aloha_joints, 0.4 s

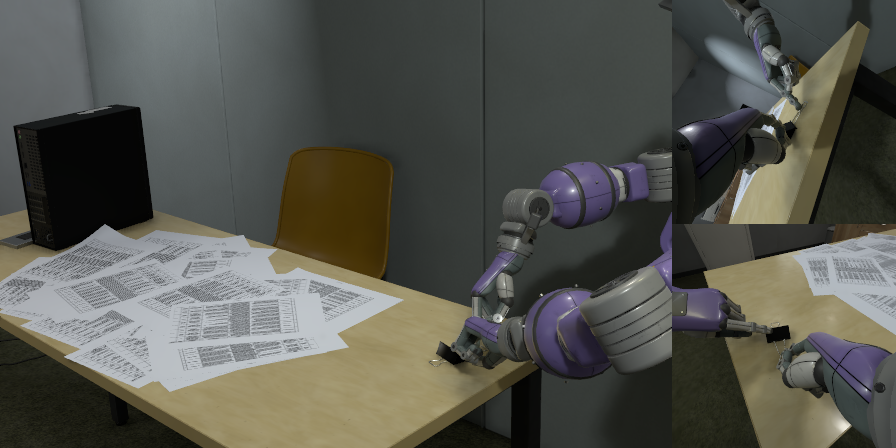R joints 113 6 -89 75 -90 58 -145, 490 171 25, -52 15 -84, 69 66 -30, 0, tips 33 78 94, 29 106 124, 6 40 64, -10 38 58. L joints -34 85 34 132 -15 -30 63, 470 321 12, 52 22 -82, -77 55 -34, 0, tips 33 -78 94, 29 -111 121, 5 -40 64, -10 -37 59. Torso joints 275. Camera -330 1346 691, 69 -66 -31, -70 -71 -5
[-0.588, 1.488, 0.587, 2.296, -0.267, -0.532, 1.096, 0.00, 0.033, -0.078, 0.094, 0.029, -0.111, 0.121, 0.005, -0.040, 0.064, -0.010, -0.037, 0.059, 1.979, 0.107, -1.549, 1.315, -1.566, 1.011, -2.527, 0.00, 0.033, 0.078, 0.094, 0.029, 0.106, 0.124, 0.006, 0.040, 0.064, -0.010, 0.038, 0.058, 0.275]

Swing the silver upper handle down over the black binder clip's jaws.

[-0.588, 1.501, 0.594, 2.308, -0.234, -0.556, 1.076, 0.00, 0.033, -0.078, 0.095, 0.029, -0.105, 0.123, 0.005, -0.040, 0.064, -0.010, -0.037, 0.059, 1.997, 0.110, -1.539, 1.325, -1.554, 1.031, -2.517, 0.00, 0.033, 0.078, 0.094, 0.029, 0.111, 0.120, 0.006, 0.040, 0.064, -0.010, 0.038, 0.058, 0.275]
